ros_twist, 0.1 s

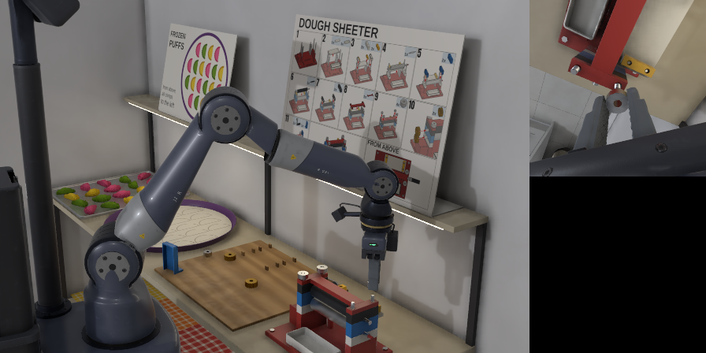R 560 -187 992, 0 0 -100, 62 79 0, 24. Base. Camera -227 -1352 1669, 40 87 -31, 91 -42 0

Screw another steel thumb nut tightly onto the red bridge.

twist: {linear: {x: 0.001, y: 0.001, z: -0.029}, angular: {x: 0.00, y: 0.00, z: 0.00}}
gripper: {position: 0.015}
cmd_vel: {linear: {x: 0.000, y: 0.000}, angular: {z: 0.00}}
